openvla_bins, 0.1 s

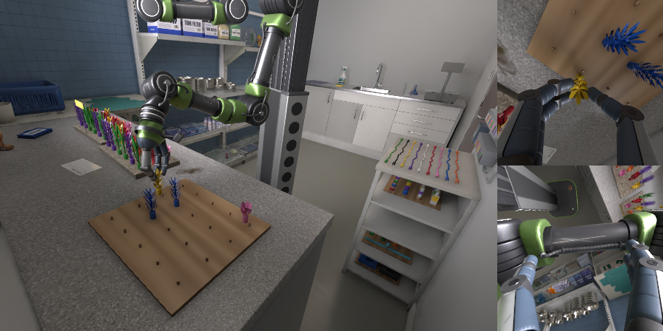R -229 -777 1013, -6 89 45, -91 14 -39, 126, tips 0 -75 146, 12 74 147, -12 74 147. L -263 21 662, -6 89 45, -13 44 -89, 18, tips 0 18 144, 12 -17 146, -12 -17 146. Base. Camera 1324, 6 -89 -45

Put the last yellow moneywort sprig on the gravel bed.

128 128 128 128 128 128 255 128 128 128 128 128 128 128 128 128 128 123 125 128 128 128 6 128 128 128 128 128 128 128 128 128 128 128 128
